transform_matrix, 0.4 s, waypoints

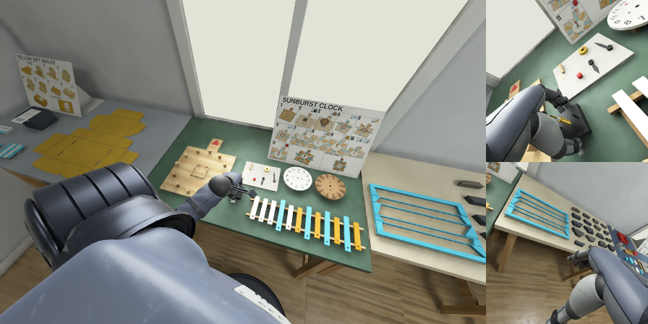R 351 -481 242, 0 0 -100, 100 0 0, 96, tips 15 -12 123, 21 106 124, 4 106 125, -13 107 122, -28 104 102. L 390 315 19, 0 0 -100, -92 -40 0, 51, tips 15 -13 124, 24 -79 126, 6 -79 126, -10 -40 59, -21 -40 54. Base. Head 39 52. Camera 109 48 703, 48 39 -78, 63 -78 0
right matrix: -0.001 1.000 0.000 0.351 1.000 0.001 0.000 -0.481 0.000 0.000 -1.000 0.242; gripper: 0.096; thumb: 0.015 -0.012 0.123; index: 0.021 0.106 0.124; middle: 0.004 0.106 0.125; ring: -0.013 0.107 0.122; little: -0.028 0.104 0.102
left matrix: 0.397 -0.918 -0.002 0.390 -0.918 -0.397 -0.003 0.315 0.002 0.003 -1.000 0.019; gripper: 0.051; thumb: 0.015 -0.013 0.124; index: 0.024 -0.079 0.126; middle: 0.006 -0.079 0.126; ring: -0.010 -0.040 0.059; little: -0.021 -0.040 0.054
base: 0.000 0.000 0.000
head: 0.682 0.899

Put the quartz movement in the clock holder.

right matrix: -0.003 1.000 0.005 0.351 1.000 0.003 -0.002 -0.480 -0.002 0.005 -1.000 0.242
left matrix: 0.393 -0.919 0.001 0.390 -0.919 -0.393 0.002 0.315 -0.002 -0.002 -1.000 0.031; gripper: 0.036; thumb: 0.016 -0.034 0.121; index: 0.023 -0.067 0.124; middle: 0.006 -0.067 0.123; ring: -0.011 -0.042 0.056; little: -0.021 -0.041 0.051
base: 0.000 0.000 0.001
